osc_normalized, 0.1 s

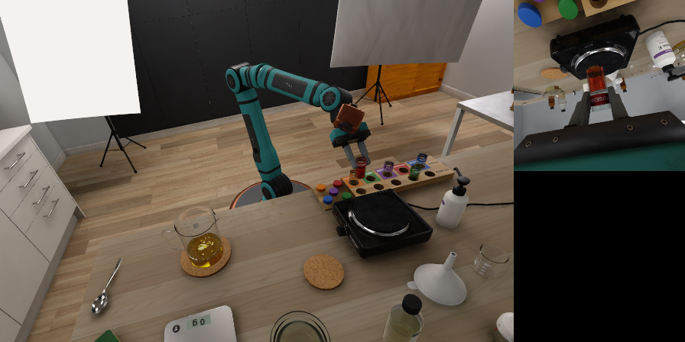R 572 124 1088, 79 -4 -61, 8 100 4, 31. Base. Camera 1166 -327 1603, -79 17 -59, 28 95 -12

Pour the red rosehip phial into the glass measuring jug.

[0.009, -0.150, 0.006, 0.028, -0.008, -0.015, 1.00, 0.000, 0.000, 0.000]
